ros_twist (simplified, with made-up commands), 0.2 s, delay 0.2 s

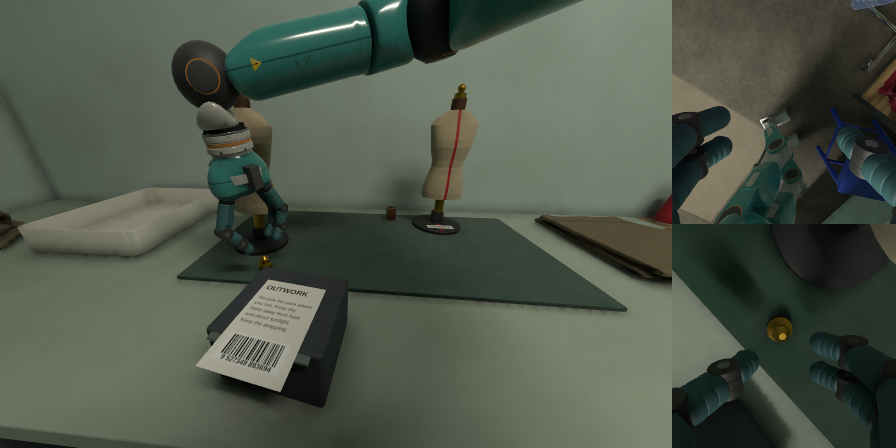R 484 -261 874, 0 -15 -99, 1 -99 15, 34, tips 0 -26 145, 12 25 147, -12 25 146. L 246 500 1061, -1 0 -100, 91 -42 -1, 73, tips 0 46 145, 12 -44 147, -12 -44 147. Base. Head -52 24. Camera 165 -72 1054, 57 -72 -40, -78 -62 0

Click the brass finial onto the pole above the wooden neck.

right_twist: {linear: {x: 0.012, y: -0.002, z: -0.078}, angular: {x: 0.00, y: 0.00, z: -0.04}}
right_gripper: {position: 0.034}
right_thumb: {thumb_x: 0.000, thumb_y: 0.000, thumb_z: 0.000}
right_index: {index_x: 0.000, index_y: 0.000, index_z: 0.000}
right_middle: {middle_x: 0.000, middle_y: 0.000, middle_z: 0.000}
left_twist: {linear: {x: 0.000, y: 0.000, z: 0.000}, angular: {x: 0.00, y: 0.00, z: 0.00}}
left_gripper: {position: 0.073}
left_thumb: {thumb_x: 0.000, thumb_y: 0.000, thumb_z: 0.000}
left_index: {index_x: 0.000, index_y: 0.000, index_z: 0.000}
left_middle: {middle_x: 0.000, middle_y: 0.000, middle_z: 0.000}
cmd_vel: {linear: {x: 0.000, y: 0.000}, angular: {z: 0.00}}
head: {pan: 0.00, tilt: 0.00}
